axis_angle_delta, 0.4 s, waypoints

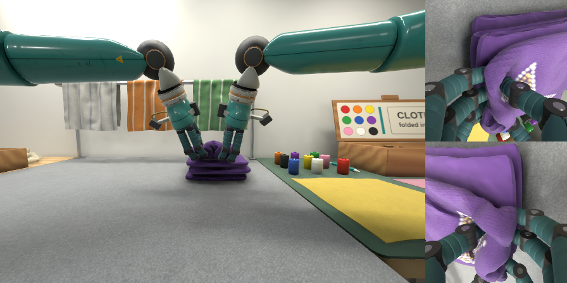R 595 -35 862, 42 20 -89, -90 1 -43, 16, tips 0 -16 144, 12 19 146, -12 14 146. L 595 33 866, 41 -35 -84, 90 -1 44, 4, tips 0 11 145, 12 -13 145, -12 -8 147. Base. Head 0 5. Camera 181 0 929, 100 0 -9, 0 -100 0

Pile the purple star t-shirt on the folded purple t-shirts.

right position: -0.2 -0.2 1.5; rotation: -0.18 -0.98 -0.09 4.4; gripper: 0.0; thumb: 0.0 0.5 -0.1; index: 0.0 -0.4 -0.1; middle: 0.0 -0.4 -0.1
left position: -0.1 0.3 1.4; rotation: 0.51 -0.84 0.20 4.4; gripper: 0.0; thumb: 0.0 -1.6 -0.8; index: 0.0 0.7 -0.3; middle: 0.0 1.5 -0.7
base: 0.0 0.0 0.0
head: 0.1 0.0
